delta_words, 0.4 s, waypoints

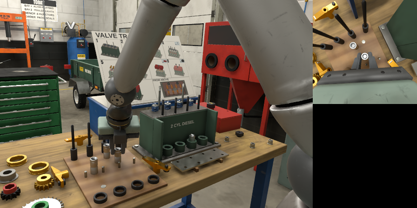R -106 322 649, -10 91 41, 97 0 23, 20. Base. Camera 366, 1 26 97, 100 -4 0

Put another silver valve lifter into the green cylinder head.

R right 5 up 25 ccw 1 close 20 B500500500
